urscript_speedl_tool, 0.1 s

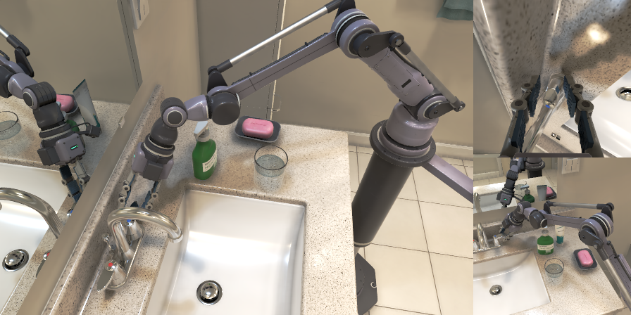R -211 695 484, -41 84 -36, 89 45 4, 35. Camera 751, 2 74 67, 100 -2 0

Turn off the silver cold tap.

speedl(in_tool([-0.005, -0.004, -0.111, 0.03, 0.02, -0.02]), a=5)
rq_move(170)
